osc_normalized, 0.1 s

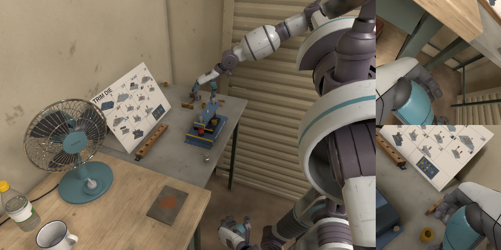R 523 -590 928, 3 2 -100, 97 22 4, 57, tips 21 19 153, 33 97 154, 9 97 155. L 221 25 778, -20 -90 -39, -87 -2 49, 40, tips 21 -27 153, 30 -88 155, 6 -88 154. Base. Camera 211 596 1695, 26 -74 -62, -95 -31 -4

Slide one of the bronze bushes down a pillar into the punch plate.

[0.000, 0.000, -0.012, 0.000, 0.000, 0.000, 0.05, 0.000, 0.000, 0.000, 0.000, 0.000, 0.000, 0.000, 0.000, 0.000, 0.000, 0.000, 0.000, 0.000, 0.000, 0.000, 0.32, 0.000, 0.000, 0.000, 0.000, 0.000, 0.000, 0.000, 0.000, 0.000, 0.000, 0.000, 0.000]
